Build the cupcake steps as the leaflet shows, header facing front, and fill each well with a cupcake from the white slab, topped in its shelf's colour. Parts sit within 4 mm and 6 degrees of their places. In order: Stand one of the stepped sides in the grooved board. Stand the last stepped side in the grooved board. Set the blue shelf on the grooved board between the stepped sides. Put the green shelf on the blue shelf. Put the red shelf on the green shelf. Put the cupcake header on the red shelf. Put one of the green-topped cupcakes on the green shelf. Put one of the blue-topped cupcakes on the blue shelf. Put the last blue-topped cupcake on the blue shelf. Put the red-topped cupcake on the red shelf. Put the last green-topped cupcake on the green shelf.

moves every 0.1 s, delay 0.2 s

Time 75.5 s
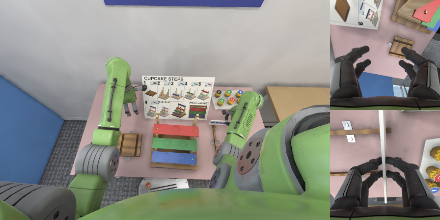C561 R600700341500600501503499600000t518492643i518507643m482507644r482492644e560632275 L460655342500600500522500402071t518544646i518457646m482456647r482544646e454609267

R499489500500499500500 L491499496500499500500
R495477500500498500500 L481499494500498500500
R485467503500497500500 L469500490500496500500
R474461506500495500500 L459501488500495500500
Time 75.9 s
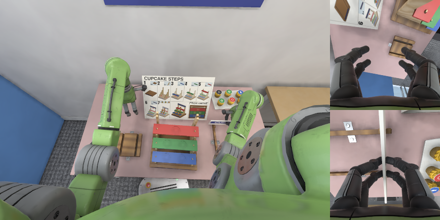C561 R600697341500600501502499600000t518492643i518507643m482507644r482492644e559631274 L457655341500600500523500403071t518544646i518457646m482456647r482544646e452609266

R465462510499494500500 L454500487500494500500
R458468512499494501500 L452500486500493500500
R455472514499493501500 L452500486500492501500
R454475515500493501500 L454501487500493501500
